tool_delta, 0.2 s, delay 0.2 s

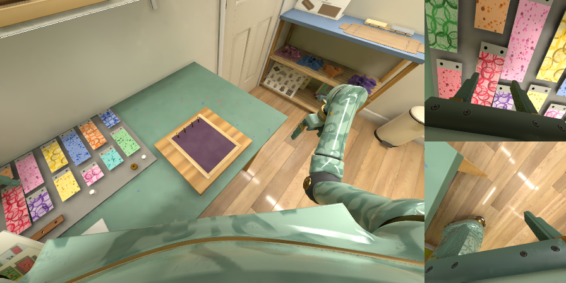R 415 517 342, 0 100 0, 99 0 11, 110. L -666 460 95, 0 100 0, 72 0 69, 62. Base. Camera 532, 0 86 52, 100 0 0

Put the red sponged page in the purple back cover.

R500500500 L508484502500500501500 B500500500
